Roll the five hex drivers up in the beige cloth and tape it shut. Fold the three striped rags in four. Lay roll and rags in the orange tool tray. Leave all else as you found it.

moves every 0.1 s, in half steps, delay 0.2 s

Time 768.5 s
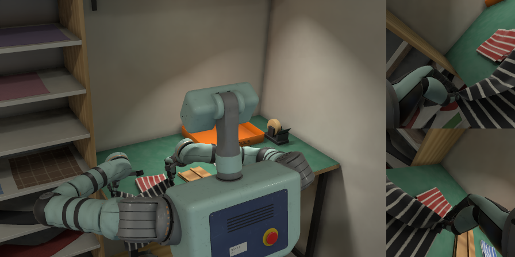C526 R484732611495600508452491587000t511527604i517537604m504539604e572696587 L433730585495600508548509413000t512472604i517461604m503457603e409686495

R501498498
hold
hold
hold
hold
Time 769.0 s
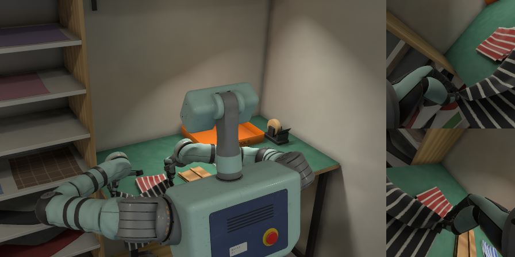C526 R484732611496600508452491588000t511527604i517537604m504539604e572696587 L433730585495600508548509413000t512472604i517461604m503457603e409686495

R500498500 L499500502
R499502504 L499502504
R499506509 L500504507
R499508512 L497508510
R498508513 L498510513
R497510515 L497510515
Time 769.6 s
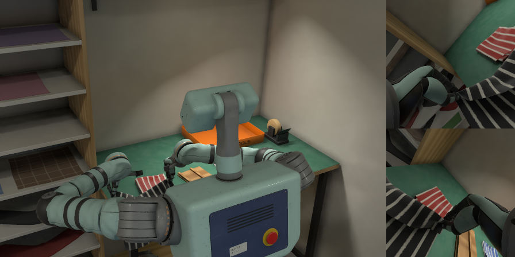C526 R483734613496600508452491587000t511527604i517537604m504539604e571697586 L433731587495600508548509413000t512472604i517461604m503457603e410687497

R497510515 L497510515
R498508513 L498510513501500498500
R496508512 L496510512
R496508512 L496510512
